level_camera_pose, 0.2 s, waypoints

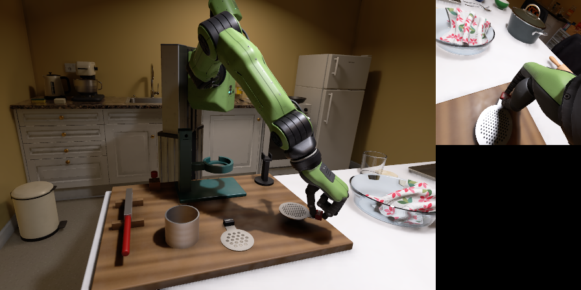R 260 319 524, 0 98 20, 87 10 -48, 6, tips 15 30 124, 16 56 125, 7 45 63, -10 43 56. Base. Camera 383, 1 29 96, 100 -4 0
R565580381500598520587510452006t500500500i500500500m500500500r500500500 B500500500

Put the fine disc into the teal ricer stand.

R563577383496598521594510466000t501513496i502488496
